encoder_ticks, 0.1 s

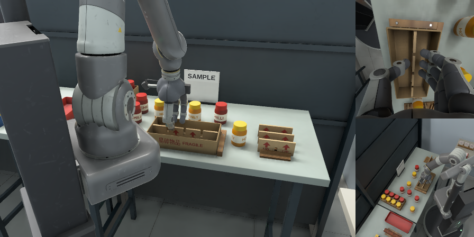R joints -43 8 -14 143 2 29 -28, 355 178 81, 6 7 -100, 74 67 9, 23, tips 0 -24 176, 30 21 178, 0 22 178, -30 22 178. Torso joints 765. Camera -133 -603 591, 48 74 -48, 83 -55 -1
1557,2139,1888,3671,2066,2375,1726,23,0,-24,176,30,21,178,0,22,178,-30,22,178,765

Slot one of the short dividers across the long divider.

1585,2112,1868,3634,2027,2451,1678,24,0,-25,176,30,22,178,0,22,178,-30,22,178,765
